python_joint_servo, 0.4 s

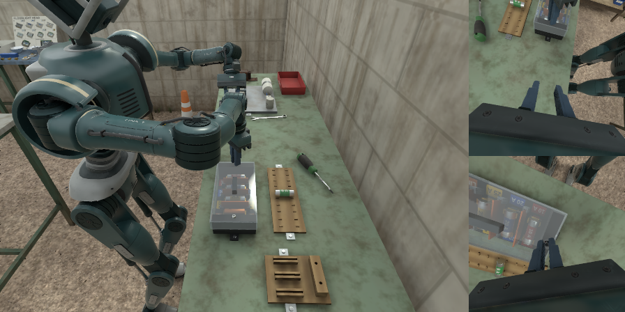R joints 90 17 -102 99 -91 79 -132, 412 -14 78, 0 0 -100, -56 83 0, 9. L joints 37 66 -31 114 -77 84 -52, 393 234 153, 0 -57 -82, -100 0 0, 30. Torso joints 452. Camera 437 -706 623, -3 80 -61, 100 3 -2
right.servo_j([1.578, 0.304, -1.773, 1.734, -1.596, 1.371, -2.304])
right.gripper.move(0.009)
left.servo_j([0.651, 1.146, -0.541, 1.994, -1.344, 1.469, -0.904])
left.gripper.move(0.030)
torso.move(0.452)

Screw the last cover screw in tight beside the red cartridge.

right.servo_j([1.561, 0.310, -1.755, 1.737, -1.611, 1.386, -1.370])
right.gripper.move(0.000)
left.servo_j([0.652, 1.145, -0.541, 1.994, -1.345, 1.469, -0.903])
